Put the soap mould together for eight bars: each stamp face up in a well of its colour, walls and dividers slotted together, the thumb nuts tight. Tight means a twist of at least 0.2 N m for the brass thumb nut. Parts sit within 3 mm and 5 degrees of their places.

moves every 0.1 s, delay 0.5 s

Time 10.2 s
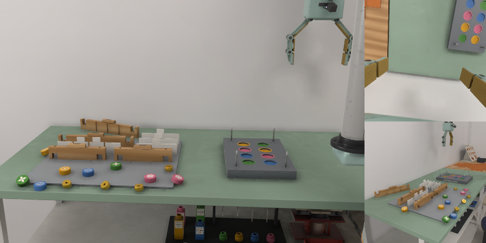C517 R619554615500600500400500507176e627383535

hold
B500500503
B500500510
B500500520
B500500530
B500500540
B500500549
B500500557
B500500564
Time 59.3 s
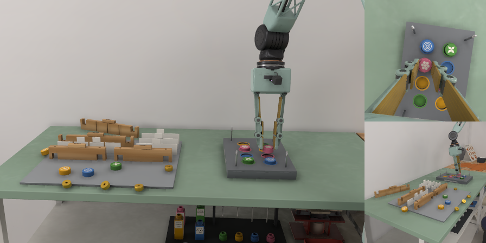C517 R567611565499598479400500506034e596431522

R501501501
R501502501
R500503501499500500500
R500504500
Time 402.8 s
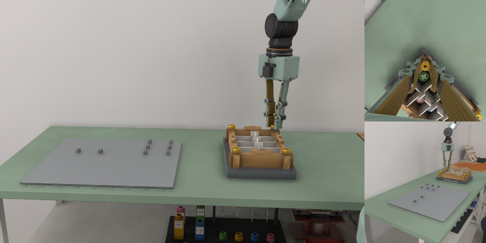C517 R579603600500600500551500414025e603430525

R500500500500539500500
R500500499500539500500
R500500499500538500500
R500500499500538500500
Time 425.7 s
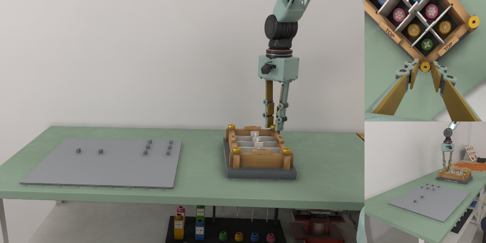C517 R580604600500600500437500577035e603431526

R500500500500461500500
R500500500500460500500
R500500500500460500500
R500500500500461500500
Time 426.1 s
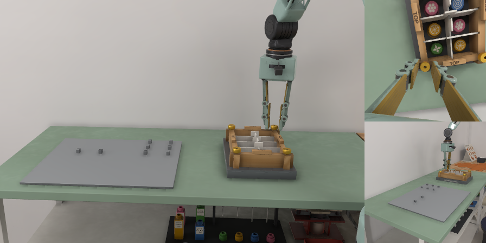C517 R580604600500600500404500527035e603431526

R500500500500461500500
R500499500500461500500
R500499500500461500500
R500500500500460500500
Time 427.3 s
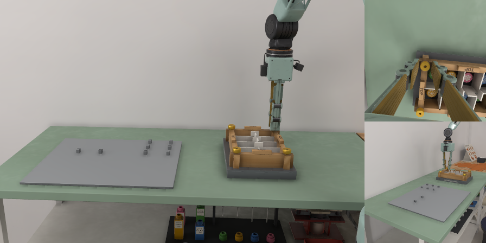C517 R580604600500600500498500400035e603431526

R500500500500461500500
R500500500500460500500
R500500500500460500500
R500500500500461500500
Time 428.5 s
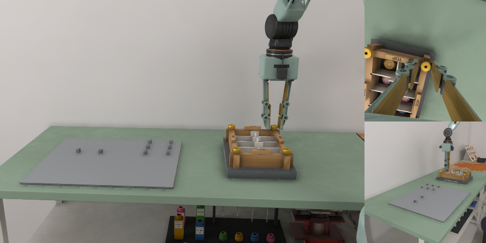C517 R579604600500600500600500504035e603431526

hold
hold
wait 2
R499500500500517500500
R499500500500534500500
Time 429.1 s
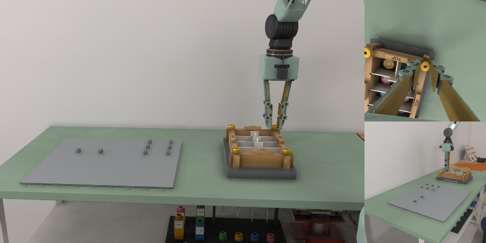C517 R580604600500600500600500504024e603431526

R499500500500540500500
R499500500500541500500
R499500500500540500500
R499500500500540500500
R499500500500540500500
R499500500500540500500
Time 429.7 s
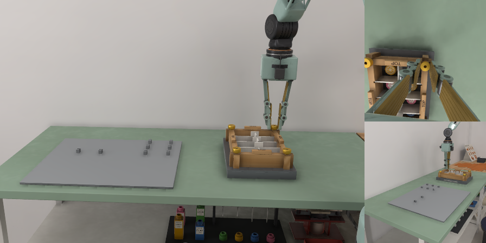C517 R580604600500600500598500479024e603431526

R499500500500540500500
R499500500500541501500
R499500500500541501500
R499500500500540500500
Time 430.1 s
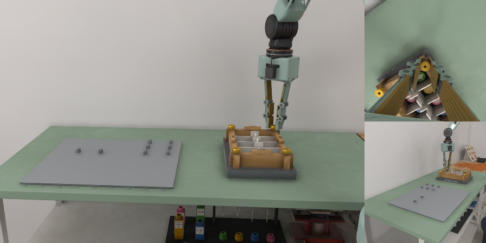C517 R580604600500600500568500427024e603431526

R499500500500540500500
R499500500500540500500
R499500500500540501500
R499500500500540500500
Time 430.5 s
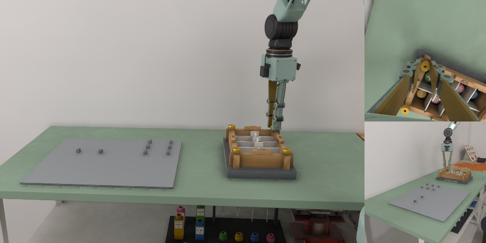C517 R580604600500600500514500401024e603431526

R499500499500540500500
R499500499500540500500
R499500499501540501500
R499500499500540500500
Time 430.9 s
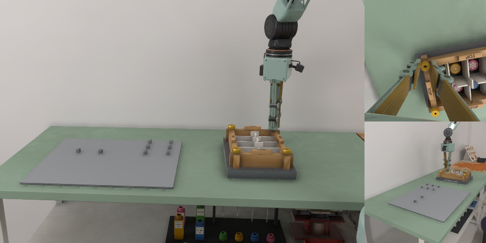C517 R580604600500600500455500411024e603431526

R499500499500540500500
R499500499499540500500
R499500499500541501500
R499500499500540501500
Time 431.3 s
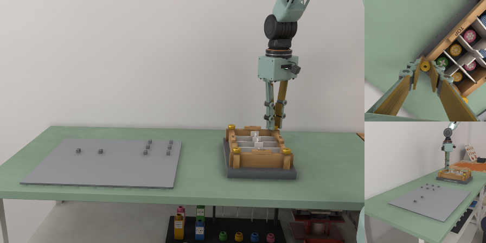C517 R580604600501600500412501453024e602431526

R499500499500540501500
R499500499500540500500
R498500499500540501500
R498500499500540501500
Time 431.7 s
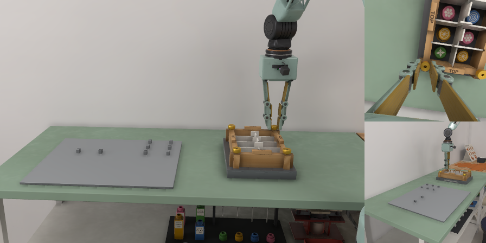C517 R580604600501600500401501512024e602431526

R499500500500540501500
R499500500500540501500
R498500500500540501500
R498500500500540501500
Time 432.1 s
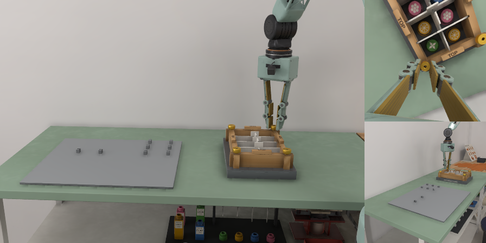C517 R580604600501600500426501567024e602431526

R498500500500540500500
R498500500500540501500
R498500500500540501500
R498500500500540501500
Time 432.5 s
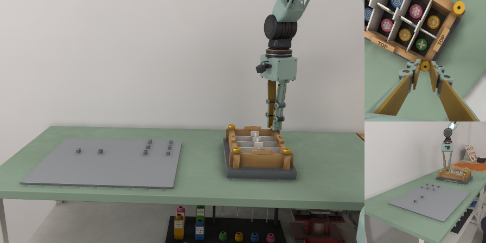C517 R580604600501600500477500597024e602431526

R498500500500540500500
R498500500500535500510
R498500500500520501500
hold
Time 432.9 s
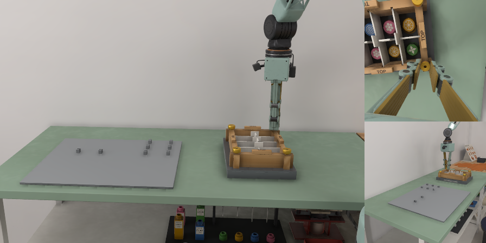C517 R580604600501600499537500593024e602431526

hold
R500500500500500500500
hold
hold
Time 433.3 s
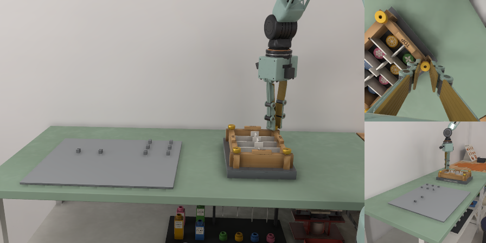C517 R580604600501600499582500558024e602431526

R500500500500483500500
R500500500500466500500
R500501500500460500500
R501501500500460500500
R501500500500460500500
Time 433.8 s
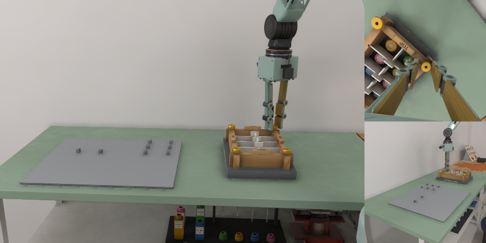C517 R579604600500600499585500553035e603431526

R500499500500460500500
R500500500500460500500
R500500500500460500500
R500500500500461500500
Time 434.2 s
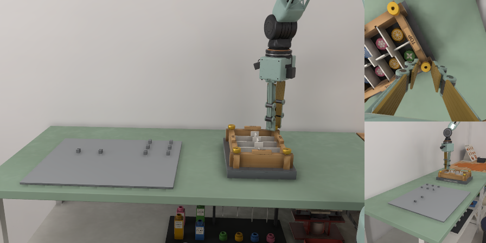C517 R579604600500600499557500582035e602431526

R500500500500460500500
R500500500500460500500
R500500500500461500500
R500500500500461500500
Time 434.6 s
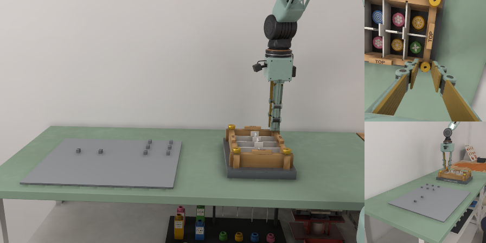C517 R579604600501600500499500600035e602431526

R501500500500460500500
R501500500500460500500
R500500500500460500500
R500500500500460500500
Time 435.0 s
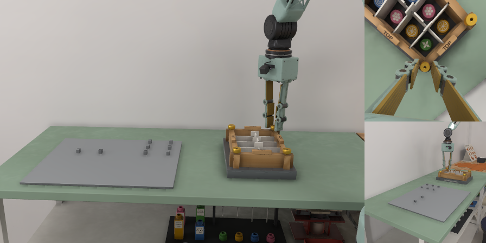C517 R579604600501600500441500581035e602431526

R500500500500460500500
R500500500500461500500
R500500500500461500500
R500500500500460500500
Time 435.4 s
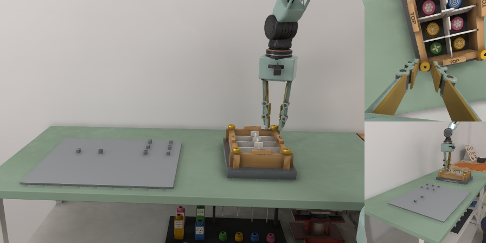C517 R580604600500600500405500532035e603431526

R500500500500460500500
R500500500500460500500
R500500500500460500500
R500500500500461500500
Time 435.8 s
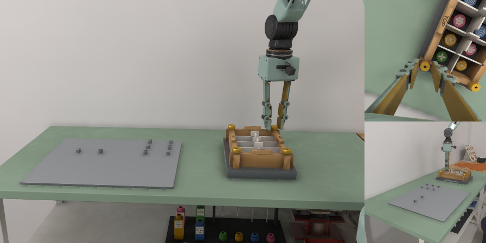C517 R580604600500600501404500472035e603431526

R500500500500461500500
R500500500500460500500
R500500500500460500500
R500500500500460500500
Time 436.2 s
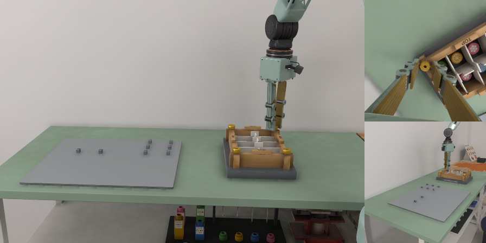C517 R580604600500600500438500421035e603431526

R501500500501463500500
R500500500501478500500
R500500499500493500500
hold
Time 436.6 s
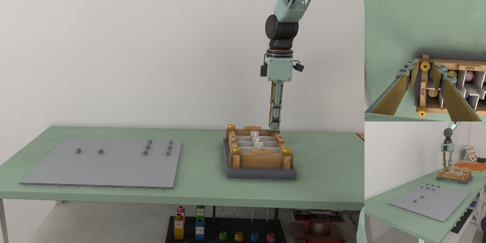C517 R579604600499600500495500400035e603431526

R500500500500501500465
hold
R500500500500500500500
hold
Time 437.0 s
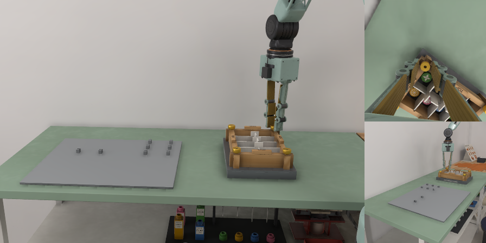C517 R580604600499600500544501410035e603431526

hold
hold
R500500500500517500500
R500500500500534500500
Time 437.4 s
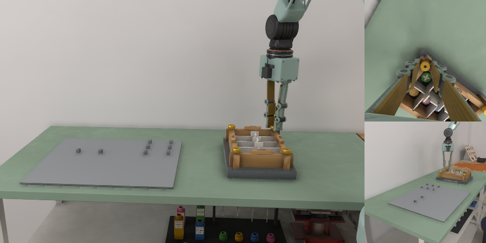C517 R580604600499600500544501410026e603431526

R500500500500539500500
R500500500500539500500
R500500500500539500500
R501500500500539500500
R501500500500539500500
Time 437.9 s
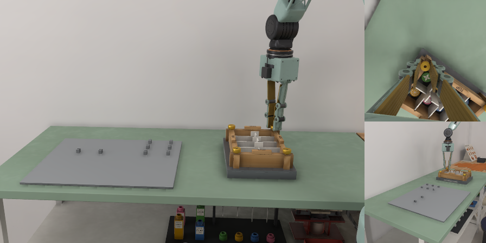C517 R580604600499600500535501406025e603431526

R500500499500540500500
R500500499500540500500
R500500499500539500500
R501500499500539500500
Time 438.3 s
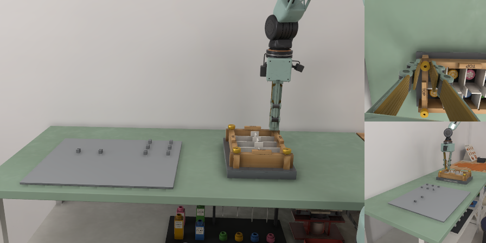C517 R579604600500600501475501403025e603431526

R500500499499539500500
R500500499499539500500
R500500499500539500500
R500500499500539500500
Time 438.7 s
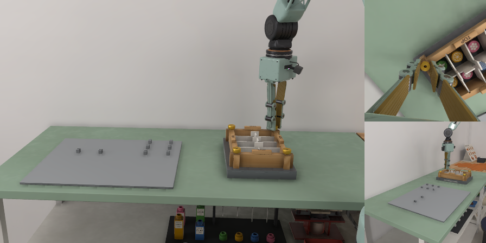C517 R580604600500600501424501435025e603431526

R500500499500539500500
R500500499499539501500
R500500499500540501500
R500500499500536500500
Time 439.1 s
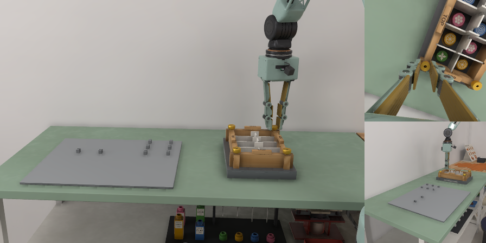C517 R580604600501600500401501489025e602431526

R499500499500521500500
hold
hold
R500500499500501500500
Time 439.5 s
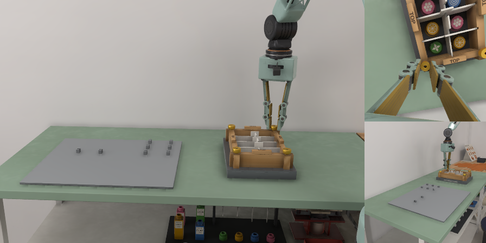C517 R580604600501600500412501548025e602431526

R500500499500511500500
R499500499500521500500
R499500499499526501500
R499500499499527501500
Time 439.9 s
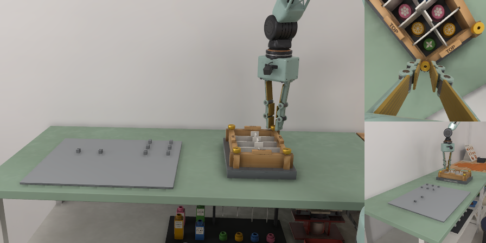C517 R580604600501600500434500575025e602431526

R500500499500527500500
R499500499500526500500
R499500499500519500500
R499500500500512501500
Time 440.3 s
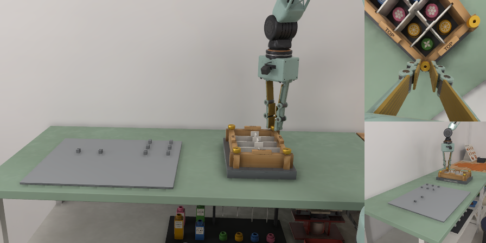C517 R580604600501600500447500585025e602431526

R500500500500510501500
R500500500500499500500
hold
hold
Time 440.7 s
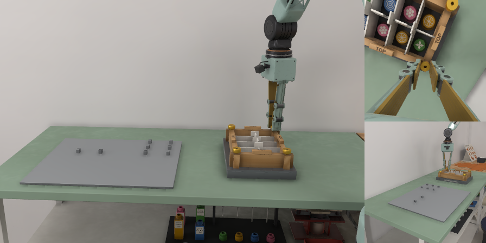C517 R580604600501600500485500599025e602431526

hold
hold
R500500500500512500500
R500500500500523500500
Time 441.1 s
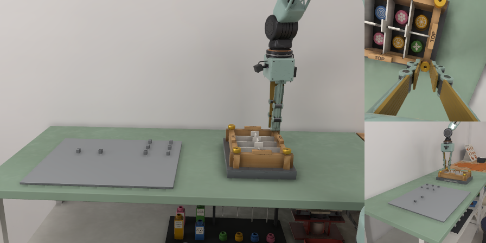C517 R580604600500600500496500600025e603431526

R500500500500527500500
R500500500500528500500
R500500500500528500500
R500500500500525500500
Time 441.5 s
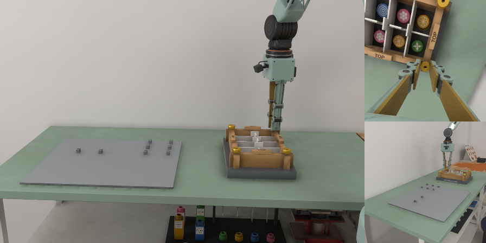C517 R580604600500600500494500600025e602431526

R500500500500516500500
hold
hold
R500500500500500500510
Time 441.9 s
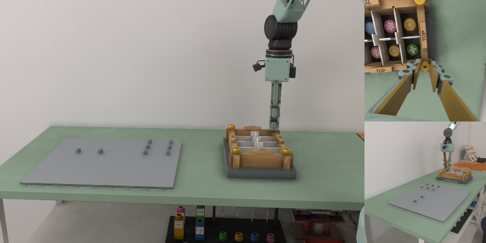C517 R580604600500600500532500595025e602431526

R500500500500500500509
hold
hold
hold
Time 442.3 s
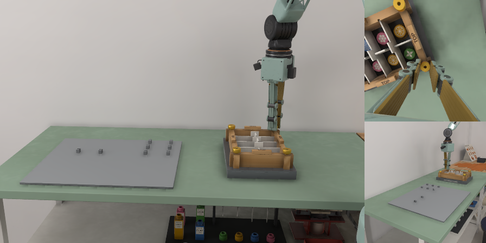C517 R580604600500600500554500584025e602431526

hold
R500495500
R499489499500500500540
R498481499500500500540
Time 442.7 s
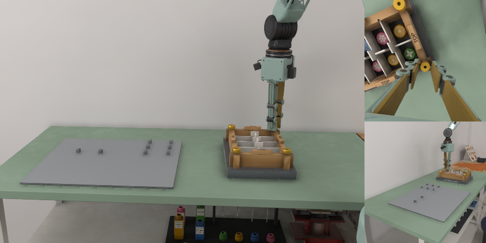C517 R580604600500600500554500584034e602431526

R495474499500500500540
R489465495500500500540
R482459492500500500540
R477458490500500500540
R473460490499500500540
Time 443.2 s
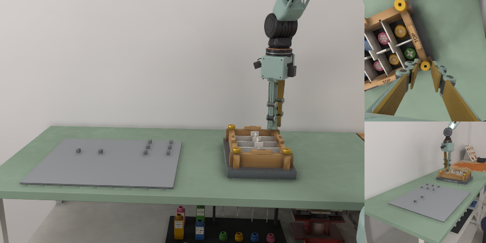C517 R580602600500600500554500584034e603430525

R473463489499500500540
R476467491499500500540
R481473492498500501540
R484479494498500501540
